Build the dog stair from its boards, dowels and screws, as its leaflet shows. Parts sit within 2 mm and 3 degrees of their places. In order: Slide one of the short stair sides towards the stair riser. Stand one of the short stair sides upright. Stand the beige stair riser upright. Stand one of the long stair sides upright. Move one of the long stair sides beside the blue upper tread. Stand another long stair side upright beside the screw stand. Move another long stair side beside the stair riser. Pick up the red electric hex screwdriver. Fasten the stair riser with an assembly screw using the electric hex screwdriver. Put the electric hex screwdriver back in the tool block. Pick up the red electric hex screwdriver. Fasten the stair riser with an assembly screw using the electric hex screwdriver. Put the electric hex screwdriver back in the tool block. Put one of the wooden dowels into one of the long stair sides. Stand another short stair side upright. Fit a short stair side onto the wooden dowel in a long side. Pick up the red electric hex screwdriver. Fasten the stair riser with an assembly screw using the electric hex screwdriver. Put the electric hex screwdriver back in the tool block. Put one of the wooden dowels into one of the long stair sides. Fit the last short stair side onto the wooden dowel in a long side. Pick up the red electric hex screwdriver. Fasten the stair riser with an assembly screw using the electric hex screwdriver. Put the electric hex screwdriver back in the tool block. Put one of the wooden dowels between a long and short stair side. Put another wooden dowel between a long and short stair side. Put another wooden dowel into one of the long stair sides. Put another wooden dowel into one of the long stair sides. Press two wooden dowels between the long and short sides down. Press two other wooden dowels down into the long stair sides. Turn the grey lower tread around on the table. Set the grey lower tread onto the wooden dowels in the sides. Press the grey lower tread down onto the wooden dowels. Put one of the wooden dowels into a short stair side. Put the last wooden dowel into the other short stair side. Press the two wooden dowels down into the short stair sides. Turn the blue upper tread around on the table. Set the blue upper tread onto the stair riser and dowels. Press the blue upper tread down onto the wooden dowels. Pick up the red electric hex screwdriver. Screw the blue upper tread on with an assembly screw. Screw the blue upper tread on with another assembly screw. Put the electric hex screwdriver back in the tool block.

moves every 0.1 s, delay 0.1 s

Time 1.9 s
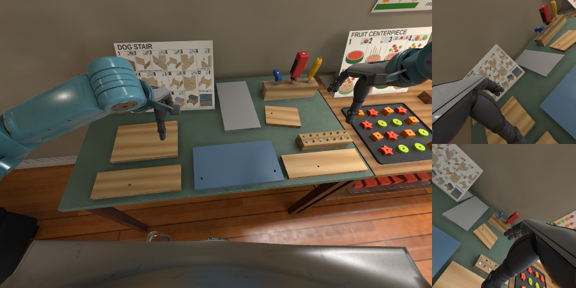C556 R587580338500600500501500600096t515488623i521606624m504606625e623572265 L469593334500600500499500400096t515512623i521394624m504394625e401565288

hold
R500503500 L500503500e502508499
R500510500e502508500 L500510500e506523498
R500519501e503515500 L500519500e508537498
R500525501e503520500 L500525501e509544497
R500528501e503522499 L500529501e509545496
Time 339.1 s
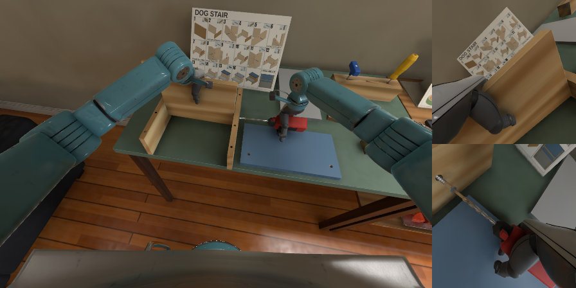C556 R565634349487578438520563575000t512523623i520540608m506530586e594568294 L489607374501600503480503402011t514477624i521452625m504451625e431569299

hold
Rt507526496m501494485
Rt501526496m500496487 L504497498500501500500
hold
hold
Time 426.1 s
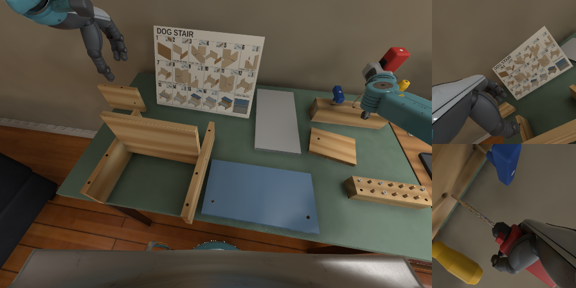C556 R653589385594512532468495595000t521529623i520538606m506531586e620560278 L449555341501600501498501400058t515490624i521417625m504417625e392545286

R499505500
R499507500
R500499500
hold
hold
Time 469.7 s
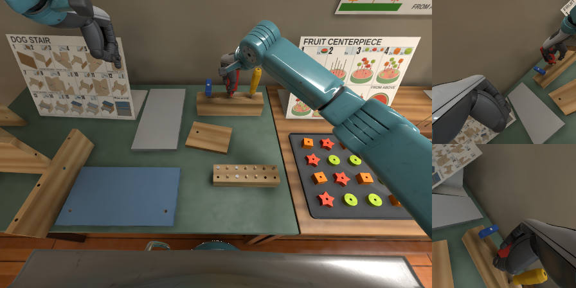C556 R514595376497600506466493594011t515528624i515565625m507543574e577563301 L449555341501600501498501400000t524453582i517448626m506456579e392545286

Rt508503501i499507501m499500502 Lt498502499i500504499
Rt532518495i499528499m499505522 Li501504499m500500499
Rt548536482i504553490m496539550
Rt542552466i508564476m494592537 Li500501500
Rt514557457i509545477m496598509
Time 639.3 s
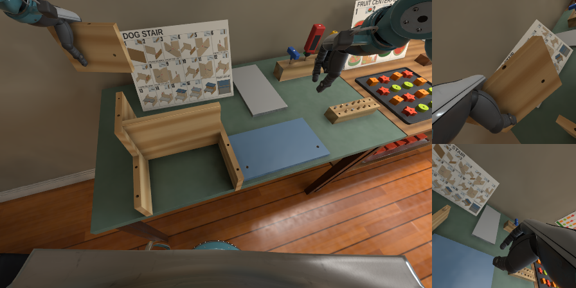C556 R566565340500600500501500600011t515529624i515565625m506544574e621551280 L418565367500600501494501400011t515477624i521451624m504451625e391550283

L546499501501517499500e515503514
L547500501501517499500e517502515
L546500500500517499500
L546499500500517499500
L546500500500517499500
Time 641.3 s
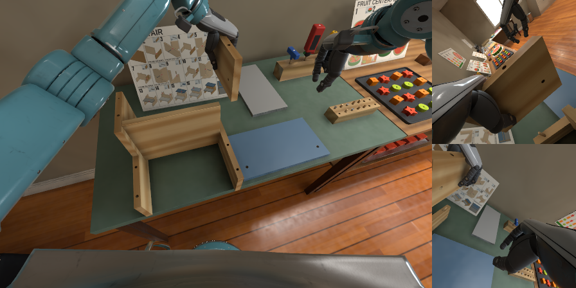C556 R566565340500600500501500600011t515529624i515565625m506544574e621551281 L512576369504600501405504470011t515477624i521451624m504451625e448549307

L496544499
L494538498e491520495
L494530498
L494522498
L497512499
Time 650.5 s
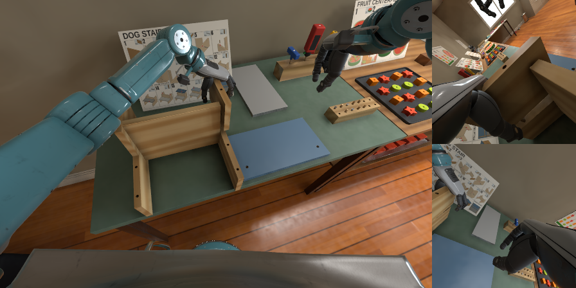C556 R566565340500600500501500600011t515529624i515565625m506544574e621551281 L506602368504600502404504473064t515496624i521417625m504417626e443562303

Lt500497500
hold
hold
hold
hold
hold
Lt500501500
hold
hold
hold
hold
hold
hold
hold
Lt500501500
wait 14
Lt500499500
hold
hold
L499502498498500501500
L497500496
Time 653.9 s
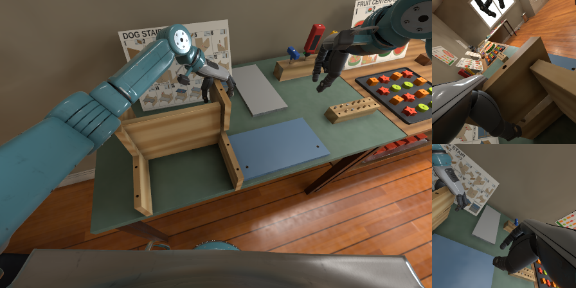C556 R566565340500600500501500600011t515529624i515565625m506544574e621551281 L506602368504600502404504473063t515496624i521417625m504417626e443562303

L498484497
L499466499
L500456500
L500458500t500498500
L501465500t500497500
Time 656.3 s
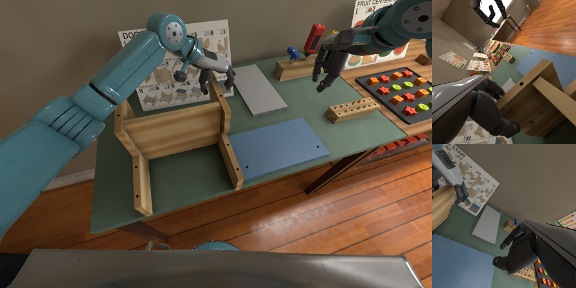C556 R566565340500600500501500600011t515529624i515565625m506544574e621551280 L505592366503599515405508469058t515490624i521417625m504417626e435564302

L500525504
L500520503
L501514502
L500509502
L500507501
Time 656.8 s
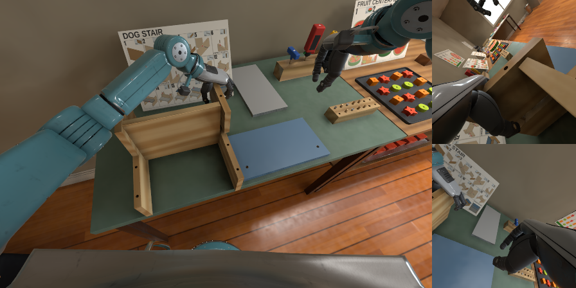C556 R566565340500600500501500600011t515529624i515565625m506544574e621551281 L506603367503599515405508469058t515490624i521417625m504417626e437568300

L500508501
L500509501
L499509501
hold
hold
Li500505500m500505500
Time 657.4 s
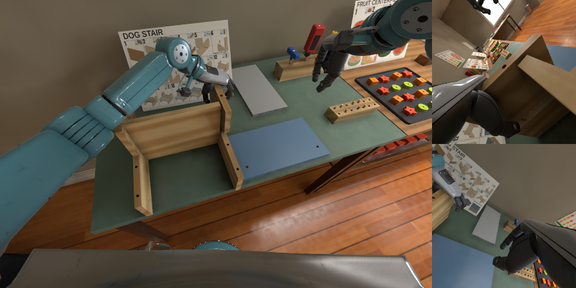C556 R566565340500600500501500600011t515529624i515565625m506544574e621551281 L506603368504599516405508469058t515490624i521417625m504417626e438568301

hold
Li500505500m500505500
Li500505500m500506500
Li500505500m500506500
Li500505500m500506500
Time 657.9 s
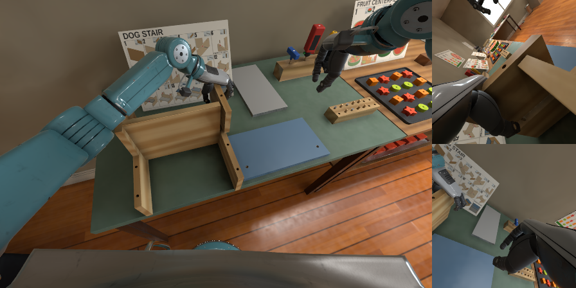C556 R566565340500600500501500600011t515529624i515565625m506544574e621551281 L506603368504599516405508469050t515490624i521425626m504426626e438568301

Li500505500m500506500
Li500505500m500506500
Li500506500m500506500
Li500506500m500506500
Li500506500m500506500
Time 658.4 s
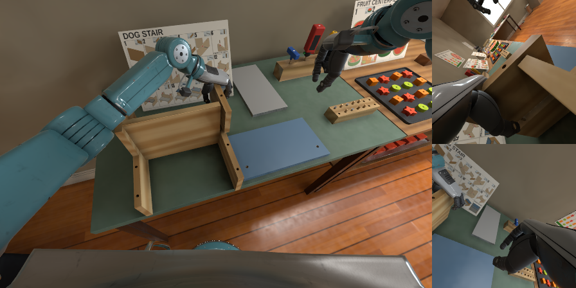C556 R566565340500600500501500600011t515529624i515565625m506544574e621551281 L506603368504599516405508469042t515490624i521432626m504434626e438568301

Li500506500m500506500
Li500506500m500506500
Li500506500m500506500
Li500506500m500506500
Li500506500m500506500
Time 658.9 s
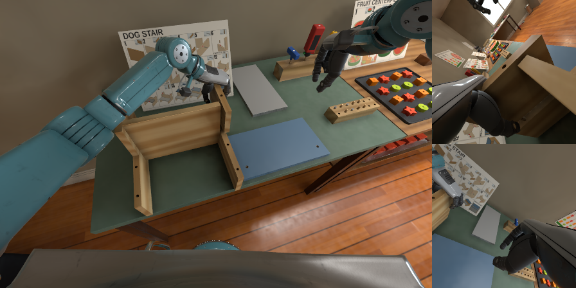C556 R566565340500600500501500600011t515529624i515565625m506544574e621551281 L506603368504599516405508469032t515490624i521442626m504444626e438568301

Li500506500m500506500
Lt500491500i500504499m500502499
Lt501475496i499512494m501505496
Lt503459488i498521487m501511492
Lt504456482i498527482m501516490
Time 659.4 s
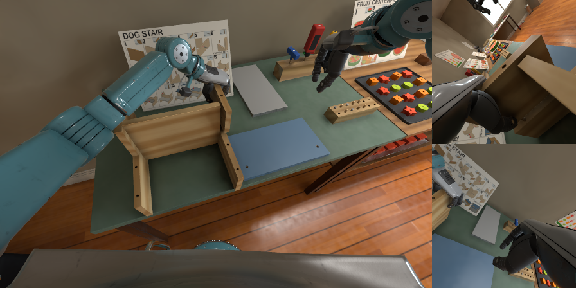C556 R566565340500600500501500600011t515529624i515565625m506544574e621551281 L506603368504599516405508469013t516477623i521450624m504450624e438568301

Lt504460484
Lt505458481i497531482m502519490
hold
Lt505457481
hold
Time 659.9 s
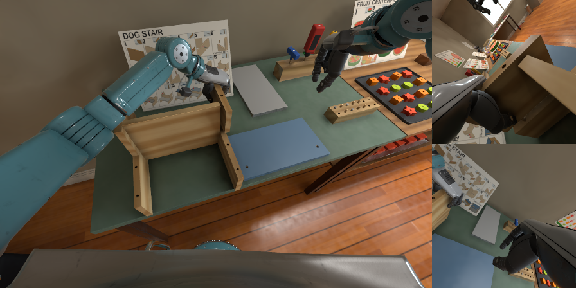C556 R566565340500600500501500600011t515529624i515565625m506544574e621551281 L506603368504599516405508469011t516477624i521451625m504451625e438568301

hold
L497505500
L497500500
L497495500e495495502
L497492500
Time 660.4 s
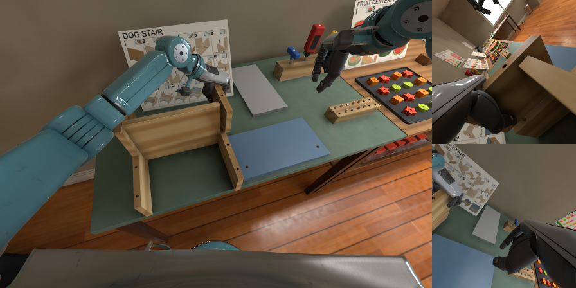C556 R566565340500600500501500600011t515529624i515565625m506544574e621551280 L506603368503599515405508469011t516478624i521451625m504452625e438568300

L499492500
hold
hold
hold
hold
L502500500497500500500
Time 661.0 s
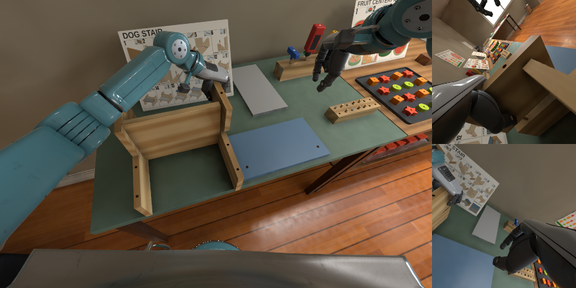C556 R566565340500600500501500600011t515529624i515565625m506544574e621551281 L506600368503599515405508469011t516478624i521452625m504452625e437566301

L504500501495501500500
L505499502494501500500
L504499501493501500500
L504498501493501500500
L504499501494501500500
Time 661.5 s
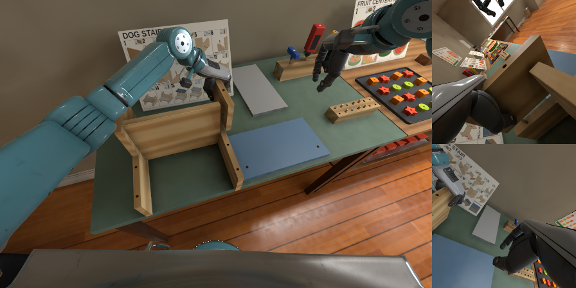C556 R566565340500600500501500600011t515529624i515565625m506544574e621551281 L507600368503600507405505470011t516478624i521452625m504452625e441564303

hold
L501500500498500500500t504455480i497529481m501516490
hold
hold
hold
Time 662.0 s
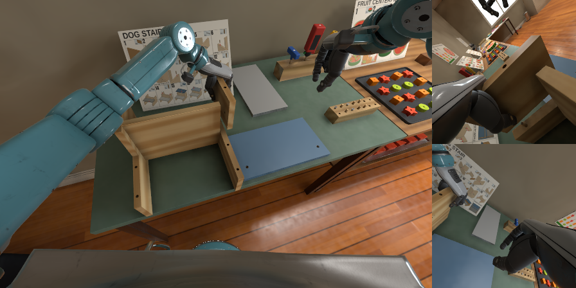C556 R566565340500600500501500600011t515529624i515565625m506544574e621551281 L508600368503600501405504470011t516478624i521452625m504452625e445561304

L497500499
L494501498500501499500
L492502498
L493502498
hold
hold
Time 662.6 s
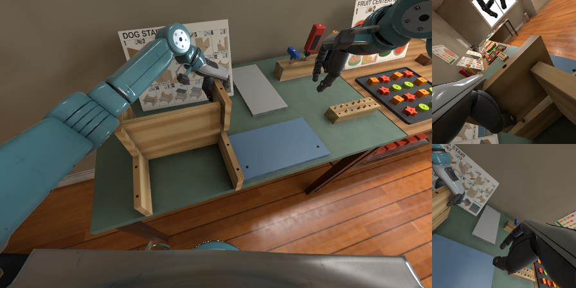C556 R566565340500600500501500600011t515529624i515565625m506544574e621551281 L506601367504600501404504471011t516478624i521452625m504452625e442563303

hold
L500501500
L500503500
L500505500
L500506500
L500506500
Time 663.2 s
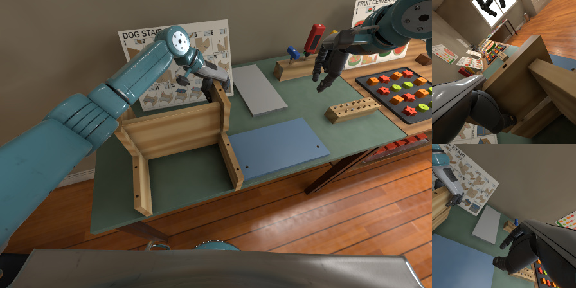C556 R566565340500600500501500600011t515529624i515565625m506544574e621551281 L506602367504600501404504471011t516478624i521452625m504452625e442563303

L500506500
L499506500
L499506500
hold
L499506500
hold
L499506500
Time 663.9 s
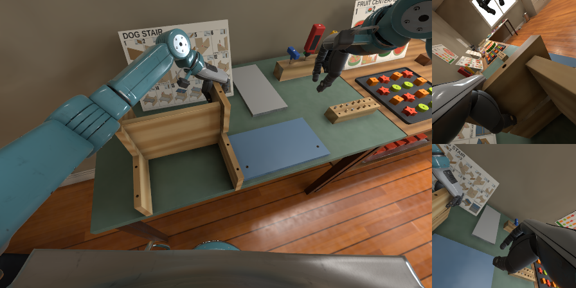C556 R566565340500600500501500600011t515529624i515565625m506544574e621551281 L506604368504600502404504471011t516478624i521452625m504452625e443564303

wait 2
L499508500
L499511500
L499513500t503455480i497528482
L499515500500500500500
L499516500
L499517500t505454479
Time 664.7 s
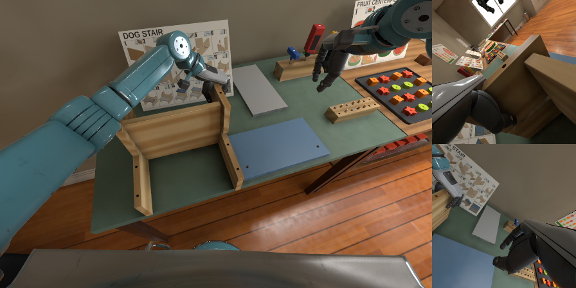C556 R566565340500600500501500600011t515529624i515565625m506544574e621551281 L506605368504600502404505471011t516478624i521452624m504452625e443564303

L499518500
L499519500
L499519500
L499519500
L499519500
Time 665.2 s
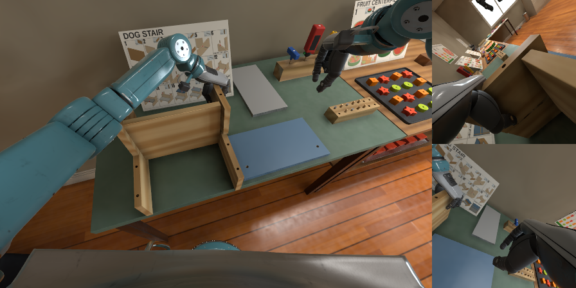C556 R566565340500600500501500600011t515529624i515565625m506544574e621551281 L506606368504600502404505471011t516478624i521452624m504452625e444565303

L499520500
L499520499
L499520499
L499521500
hold
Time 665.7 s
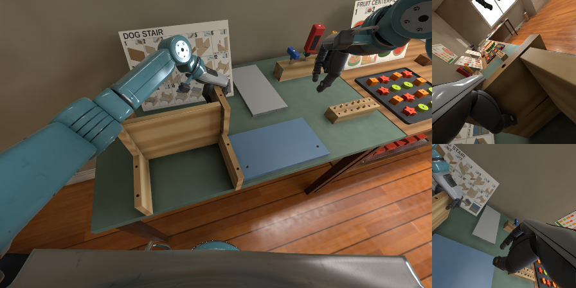C556 R566565340500600500501500600011t515529624i515565625m506544574e621551281 L506607368504600502404505471011t516478624i521452624m504452625e444565303

hold
L499522499
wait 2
L498519499499501500500
L498517499499502500500
L499514499500503500500
L499511499500503500500
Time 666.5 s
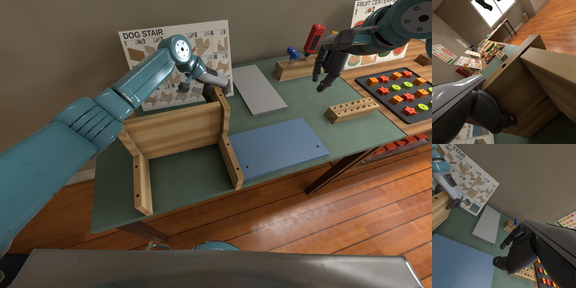C556 R566565340500600500501500600011t515529624i515565625m506544574e621551281 L506607368504600502404505472011t516478624i521452624m504453624e444565303

L499509499499503500500
L499507499
L499506499
L499506499500501499500
hold
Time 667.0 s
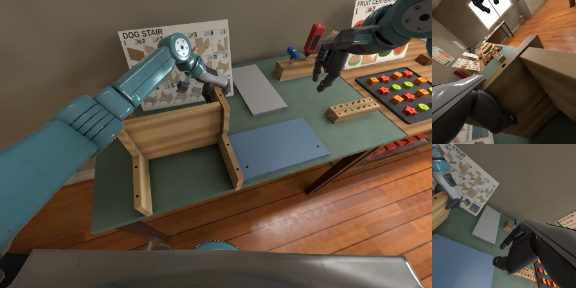C556 R566565340500600500501500600011t515529624i515565625m506544574e621551281 L506607367504600501403504476011t517478624i521452624m504453624e444564303

hold
L500500500
hold
hold
L500500500
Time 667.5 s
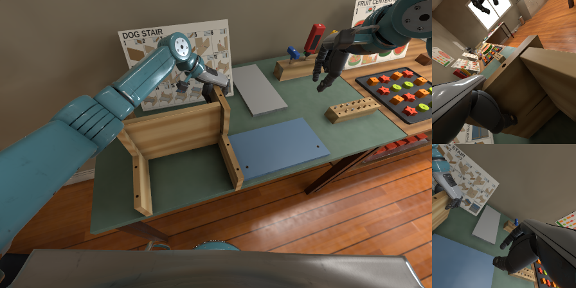C556 R566565340500600500501500600011t515529624i515565625m506544574e621551281 L506607367504600501403504476011t517478624i521452624m504453625e444564303

L500501500t503457483i497525485m501513492
Lt501482496i499511495m500505497
Lt500501500i500499500m500499500
L500501500500500500500
Lt500501500i500498500m500498500
Lt500501500i500498500m500498500
Lt500503500i500495500m500495500
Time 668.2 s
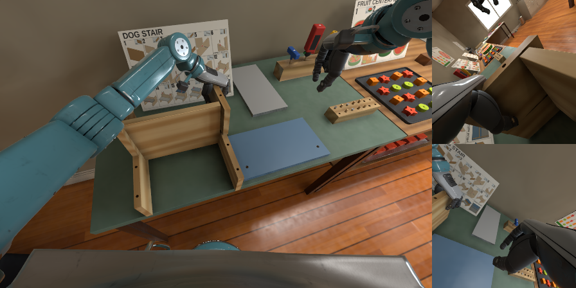C556 R566565340500600500501500600011t515529624i515565625m506544574e621551281 L506607367504600501403504476016t517481624i521450625m504451625e445564303

Lt499504499i500484500m500484500
Lt498508499i500479500m500478500
Lt498513499i500478500m500477500
Lt498517500i500481501m500480501
Lt499514500
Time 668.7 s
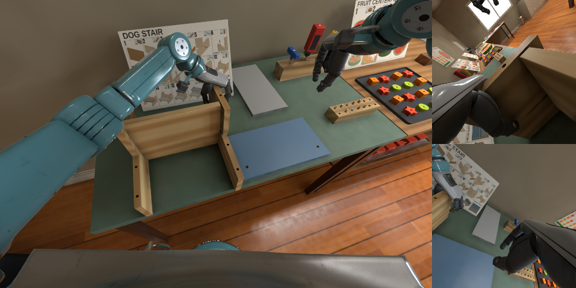C556 R566565340500600500501500600011t515529624i515565625m506544574e621551281 L506607367504600501403504476052t515492623i521426625m504426625e445564303

Lt499509500i500494500m500494500
hold
Lt499500500
Lt500498500
Lt501496501
Lt501496501
Lt501495501
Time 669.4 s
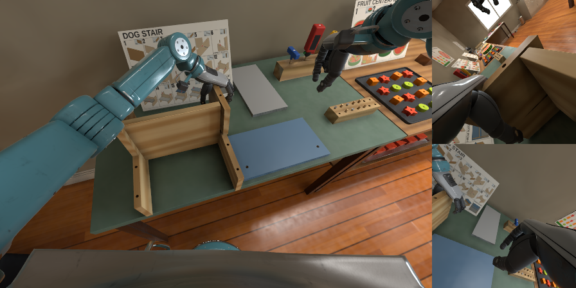C556 R566565340500600500501500600011t515529624i515565625m506544574e621551281 L506607367504600501403504476070t514502624i521417625m504417625e445564303

L500498500t501495500
L499491500
L499479499t501497500
L500465499t500499500
L500456500t500498500
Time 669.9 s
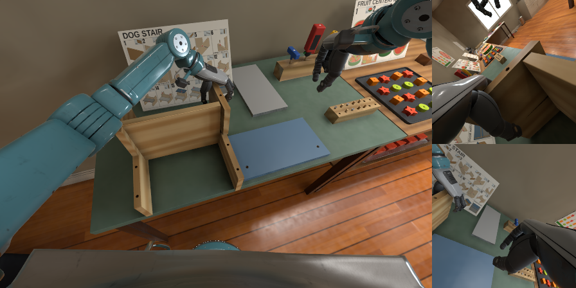C556 R566565340500600500501500600011t515529624i515565625m506544574e621551280 L505603367504600501403504476064t515496624i521417625m504417625e444563303

L500455500t500497500
L500459500t500496500
L500466500t500496500
L500476500
L500488500
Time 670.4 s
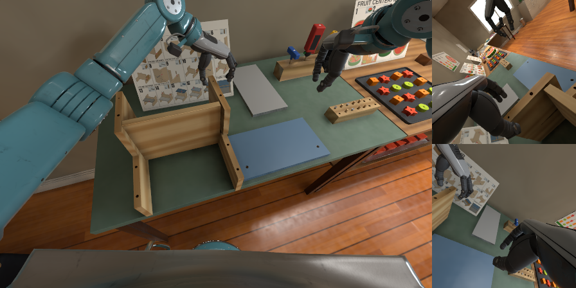C556 R566565340500600500501500600011t515529624i515565625m506544574e621551281 L506582367504600502403505476060t516492624i521417625m504417625e443554306

hold
hold
hold
B503496503
B508488509
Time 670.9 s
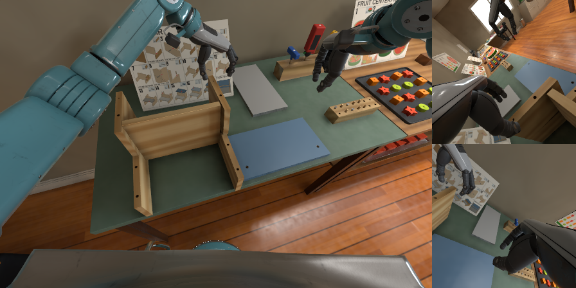C556 R566565340500600500501500600011t515529624i515565625m506544574e621551280 L506579367504600501403505476059t516490624i521417625m504417625e443552306

B516478517
B523469525
B529461531
B533455535
B536451538
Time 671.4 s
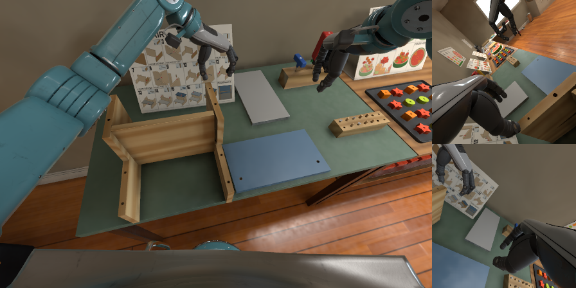C556 R566565340501600500501500600011t515529624i515565625m506544574e619551277 L506579367505600501403505476059t516490624i521417625m504417625e442552306

B538450541
B538450541
B537451540
B534454537
B530459532
